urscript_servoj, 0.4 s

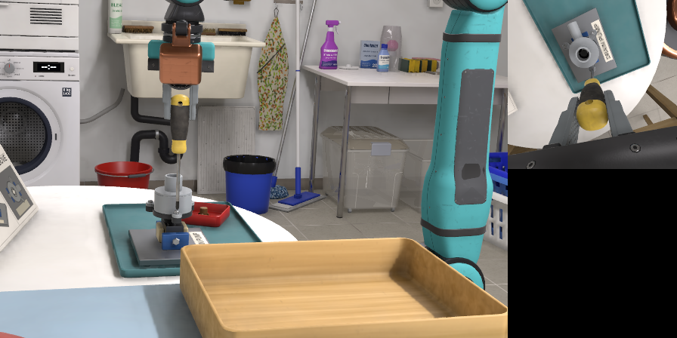R joints -1 -6 103 0 82 -78, 598 6 983, 0 0 -100, -98 20 0, 31. Camera 874 1430 1217, -27 -94 -22, -96 27 5
servoj([-0.0114, -0.1009, 1.8034, -0.0007, 1.4372, -1.3596])
rq_move(183)

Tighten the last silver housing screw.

servoj([-0.0114, -0.0990, 1.8135, -0.0003, 1.4250, -2.0658])
rq_move(202)
